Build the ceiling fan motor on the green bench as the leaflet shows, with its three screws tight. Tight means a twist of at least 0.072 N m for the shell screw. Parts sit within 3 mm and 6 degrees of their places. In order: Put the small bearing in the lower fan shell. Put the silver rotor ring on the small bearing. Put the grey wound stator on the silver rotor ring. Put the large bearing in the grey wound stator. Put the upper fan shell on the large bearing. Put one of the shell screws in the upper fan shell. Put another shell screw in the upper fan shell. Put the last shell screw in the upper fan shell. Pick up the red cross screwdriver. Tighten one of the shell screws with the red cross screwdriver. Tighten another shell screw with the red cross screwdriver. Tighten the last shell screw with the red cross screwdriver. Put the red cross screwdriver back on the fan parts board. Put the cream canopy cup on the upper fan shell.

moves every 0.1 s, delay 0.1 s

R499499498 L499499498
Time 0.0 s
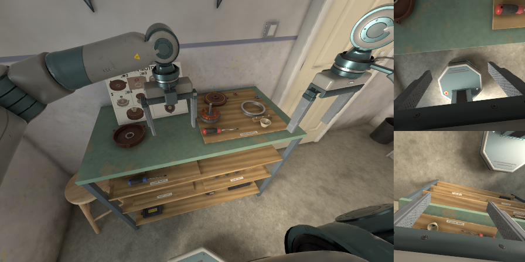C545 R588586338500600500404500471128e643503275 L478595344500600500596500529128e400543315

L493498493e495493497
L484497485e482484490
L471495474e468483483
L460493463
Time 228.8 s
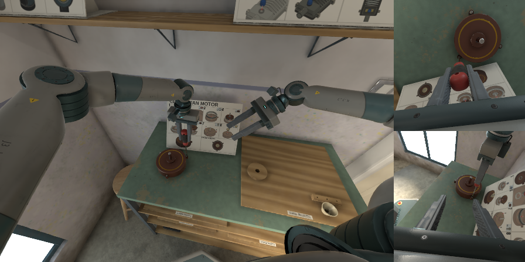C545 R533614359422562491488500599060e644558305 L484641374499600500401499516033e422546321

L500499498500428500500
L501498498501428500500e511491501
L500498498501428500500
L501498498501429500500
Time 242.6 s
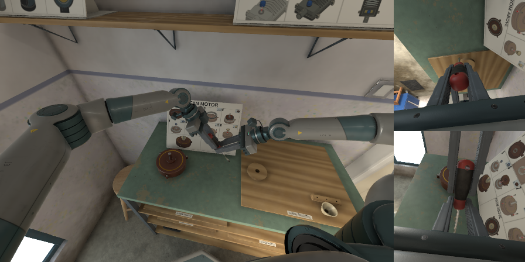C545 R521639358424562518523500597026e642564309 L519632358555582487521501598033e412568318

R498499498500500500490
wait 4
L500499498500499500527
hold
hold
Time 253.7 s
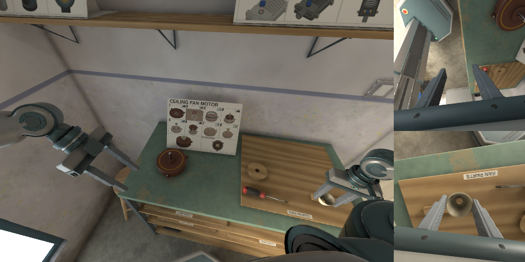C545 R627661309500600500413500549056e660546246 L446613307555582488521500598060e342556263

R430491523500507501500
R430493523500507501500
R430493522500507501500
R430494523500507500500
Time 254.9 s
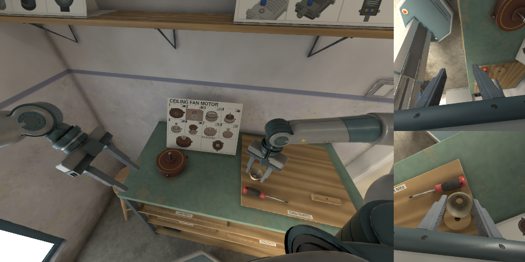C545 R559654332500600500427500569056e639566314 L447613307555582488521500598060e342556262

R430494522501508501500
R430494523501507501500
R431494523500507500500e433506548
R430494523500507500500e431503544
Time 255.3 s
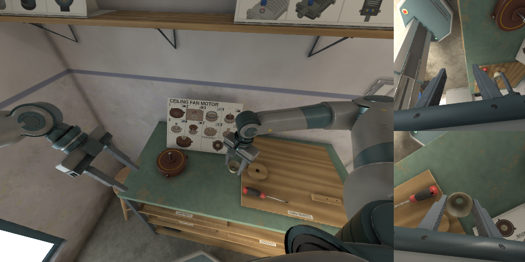C545 R537652340500600500434500575056e620570333 L447613306555582488521500598060e342556262

R431494523501507500500
R431494522501507501500
R431494523501507501500
R431494523500507501500
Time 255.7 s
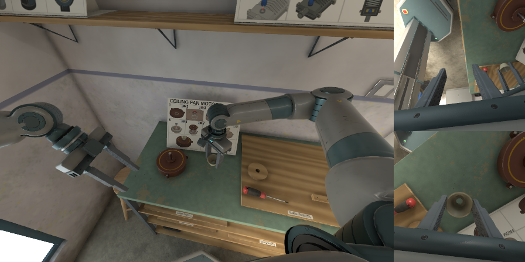C545 R514650348501600500440501580056e598571346 L447613306555582488521500598060e342556262

R431494523501507501500
R431494523501507501500
R431495523501507501500
R432498523501506501500
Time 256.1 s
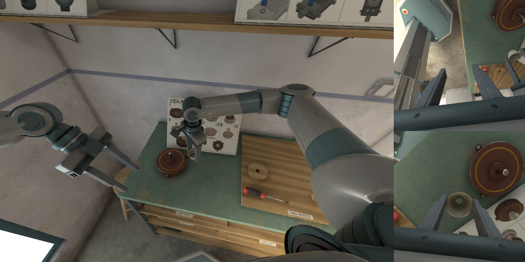C545 R492649356500600499447501585056e576572353 L447613306555582488521500598060e342556262

R434502522501506500500
R444508518501507500500
R459513513501507501500
R476513508501506501500
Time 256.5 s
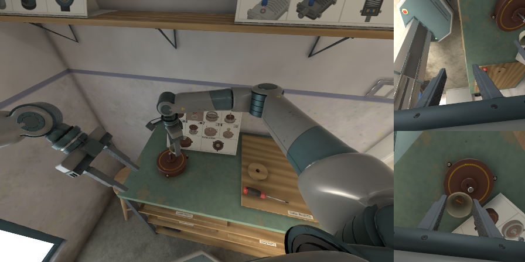C545 R470649364501600499453501588056e554573356 L447613306555582488521500598060e343556262

R490509504
hold
hold
hold
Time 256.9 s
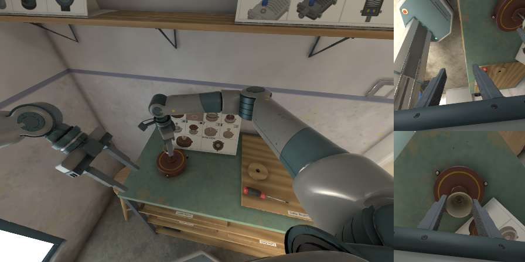C545 R464653366500600500458500591056e547576355 L447613306556582488521500598060e343556262

hold
hold
hold
R503499499
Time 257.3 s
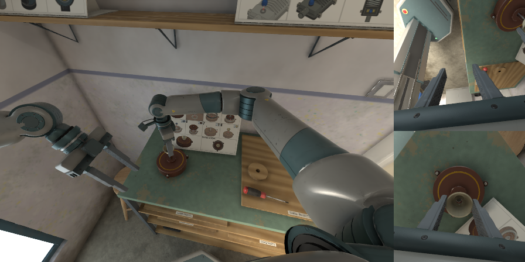C545 R464653366500600500458500591056e548576355 L447613306556582488521500598060e343556262

hold
R503499499
hold
hold
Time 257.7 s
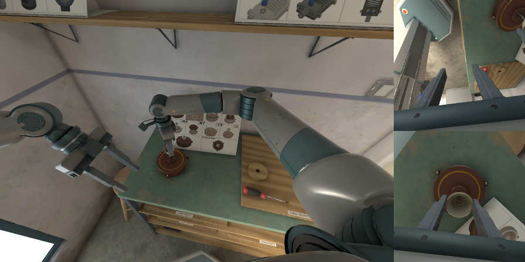C545 R464653366500600500458500591056e548576355 L447613306556582488521500598060e343556262

hold
R502500499
R502502499
R502505499
R502506499
R502506499
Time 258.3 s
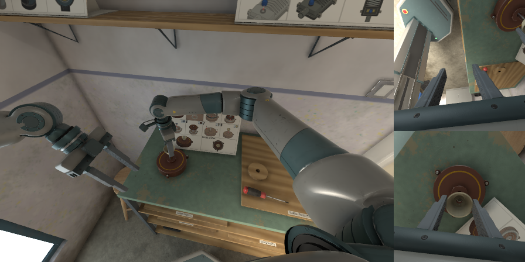C545 R464654366500600500458500591056e548576355 L447613306556582488521500598060e343556262

R501506499
R501506499
R501506499
R501505500
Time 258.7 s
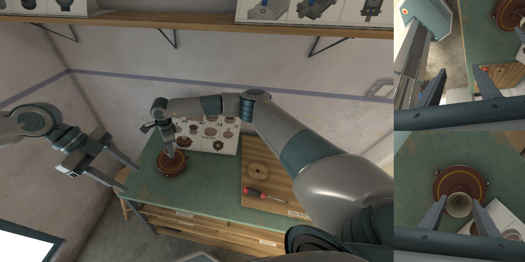C545 R464657366500600500458500591056e548577355 L447613306556582488521500598060e343556262

hold
hold
hold
hold
R502508499
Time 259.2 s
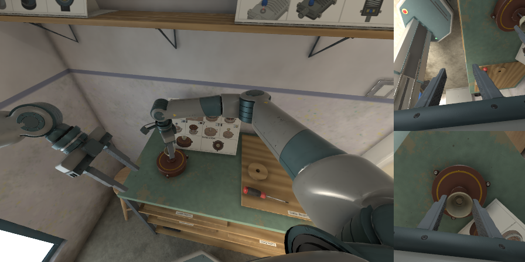C545 R464658366500600500458500591056e548578354 L447613306556582488521500598060e343556262

R502517499
R502524499e495511497
R501523499
R501518499
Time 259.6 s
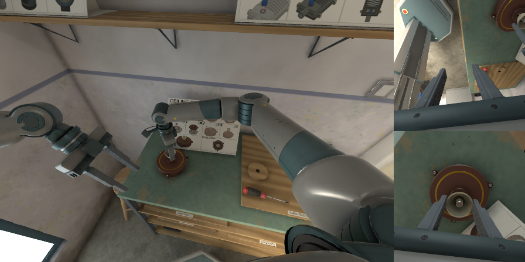C545 R464663366500600500458500591056e547581354 L447613306556582488521500598060e343556262

R501512499
R501506499
hold
hold
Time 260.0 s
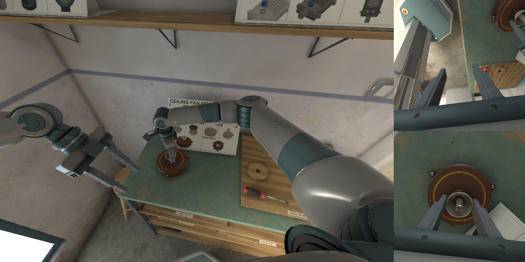C545 R464668366500600500458500591056e547583353 L447613306556582488521500598060e343556262

hold
R501499499500500500524
R501496499
R501487499
R503477498
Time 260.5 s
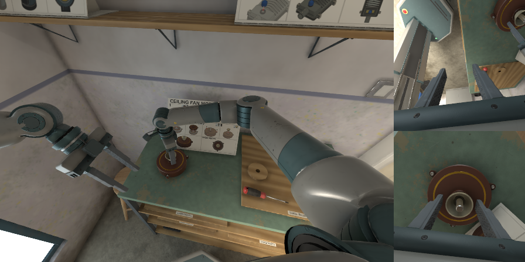C545 R464668366500600500458500591080e547583353 L447613306556582488521500598060e343556262

R511467491
R522462481
R533463472
R541467465
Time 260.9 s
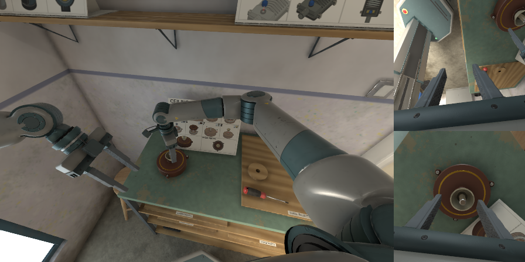C545 R468657363500600500458500591080e554577355 L447613306556582488521500598060e343556262

R545472461
R547475459
R548478458
R548480458
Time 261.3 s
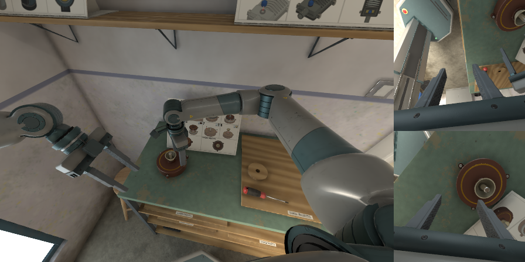C545 R480649352500600501458499591080e564573355 L447613306556582488521500598060e343556262

R547483459
R544487461
R536493468
R526499476
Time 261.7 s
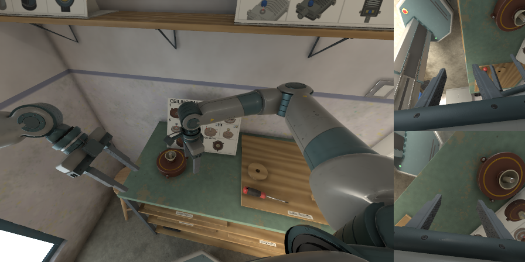C545 R494643339499600501458499591080e578571353 L447613306556582488521500598060e342556262

R515502486
R507502493
hold
hold
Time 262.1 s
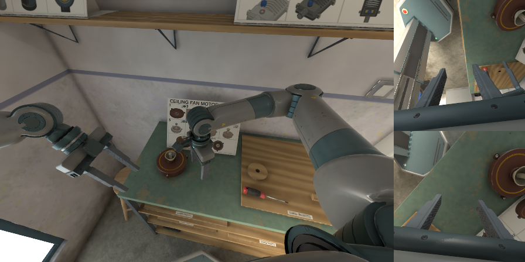C545 R501643334500600500458500591080e583572352 L447613306555582488521500598060e342556262

hold
hold
hold
hold
